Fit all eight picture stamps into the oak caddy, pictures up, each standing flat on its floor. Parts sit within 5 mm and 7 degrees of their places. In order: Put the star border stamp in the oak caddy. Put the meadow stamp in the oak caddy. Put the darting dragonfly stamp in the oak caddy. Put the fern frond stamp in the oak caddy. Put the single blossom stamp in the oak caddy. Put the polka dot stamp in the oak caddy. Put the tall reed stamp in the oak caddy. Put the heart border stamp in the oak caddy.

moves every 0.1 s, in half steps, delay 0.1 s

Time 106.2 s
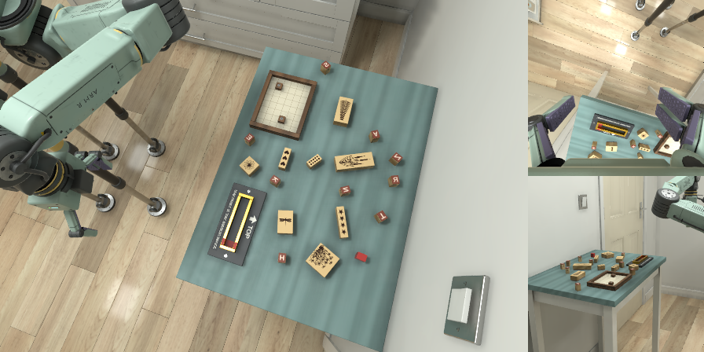C572 R412655284500600500496500600120e445621364

hold
B504497500
B513490500
B526481500
B537473499
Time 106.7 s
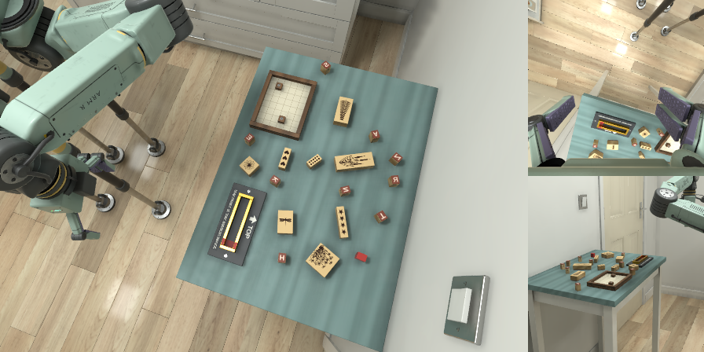C572 R415654282500600500496500600120e447621362

B544467499
B545466500
B540470500
B532476500
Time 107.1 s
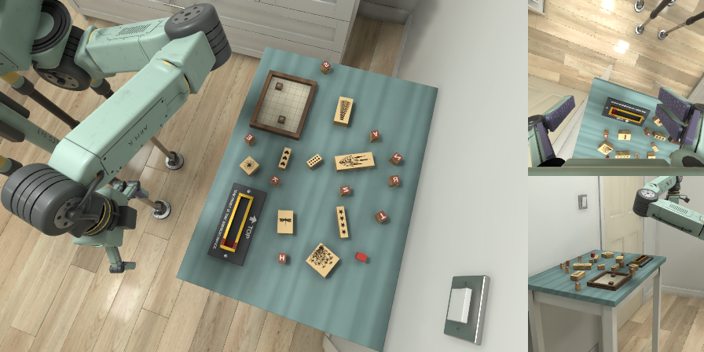C572 R437655267500600500496500600120e469621347

B522484499
B509494500
hold
hold
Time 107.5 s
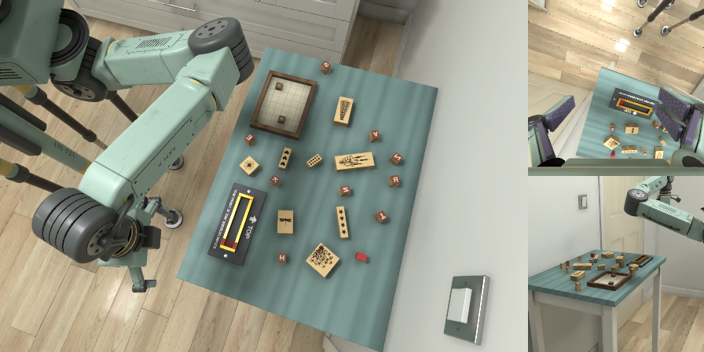C572 R442654263500600500497500600120e475621343

hold
hold
hold
hold
R510504502500496500460
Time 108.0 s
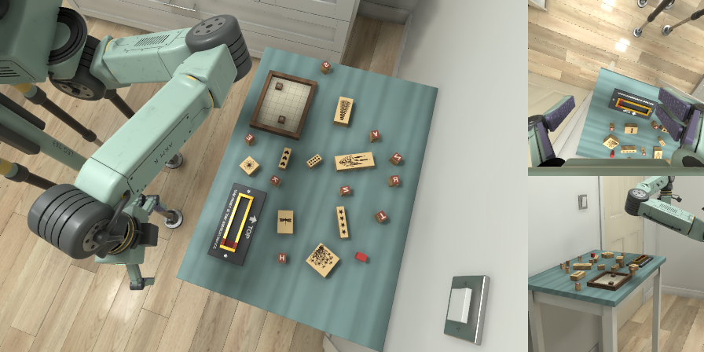C572 R442654263500600500497500600120e475621343

R525510504500488500460
R549518510500476500460
R574526515500464500460
R594534519500454500460
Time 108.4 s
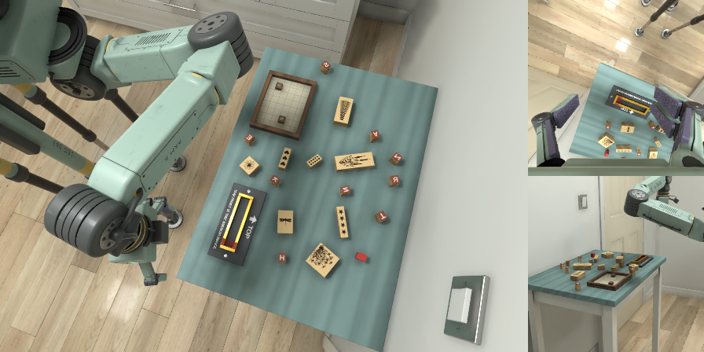C572 R448657264500600500487500599107e476622346

R605540522500448500460
R612542524500446500460
R612542524500444500460
R610540523499446498461
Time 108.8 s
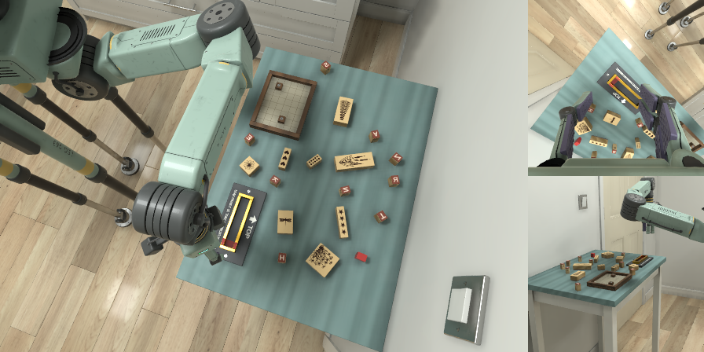C572 R473666269499600500448499585066e479627358

R610540523499446498500
R610540523500444497500
R609540521502446499500
R612542521500446500500
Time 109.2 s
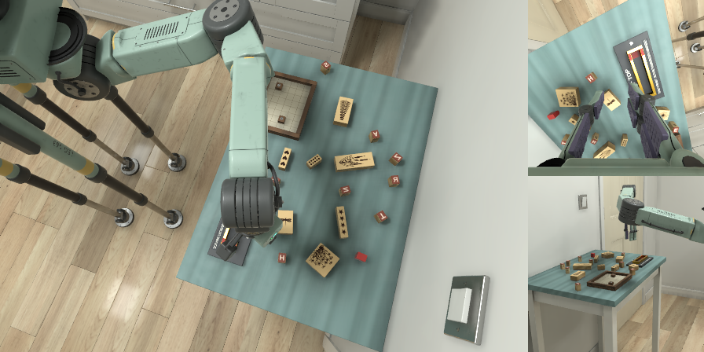C572 R493673274499600500421500561034e479630361

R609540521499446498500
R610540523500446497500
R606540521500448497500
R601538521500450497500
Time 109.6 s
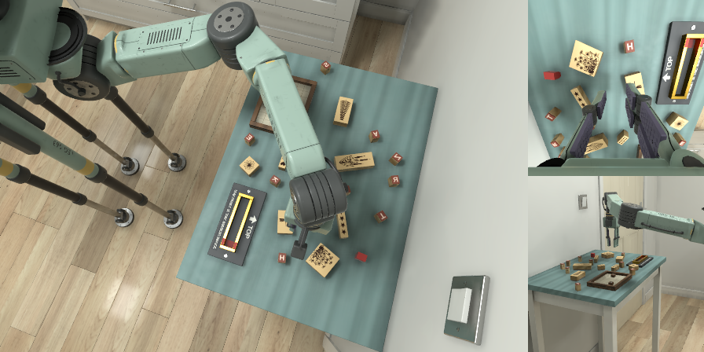C572 R520683279499600500402499520032e481635358

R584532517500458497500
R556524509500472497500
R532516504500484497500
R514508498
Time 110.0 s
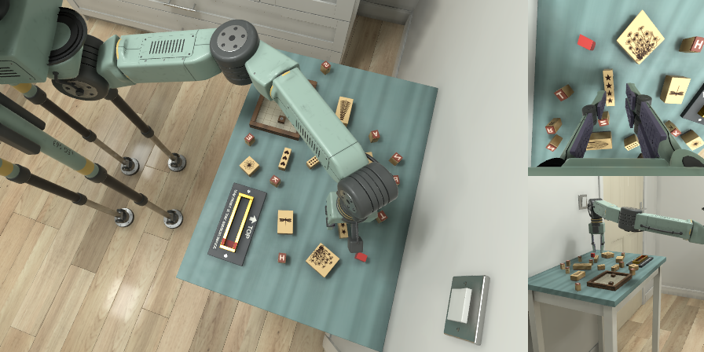C572 R536690283499600500400499493032e481638353

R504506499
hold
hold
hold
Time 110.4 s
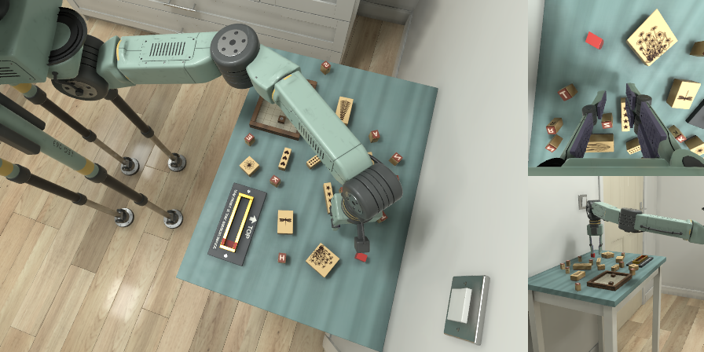C572 R537691283500600500400500491032e481639353

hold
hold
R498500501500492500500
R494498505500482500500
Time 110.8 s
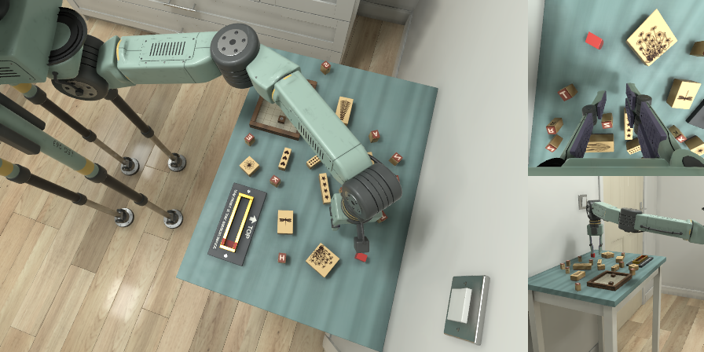C572 R537691283500600500400500491032e481638353

R489498512500464500500
R483498517500446500500
R477498523500434500500
R476498527500424500500
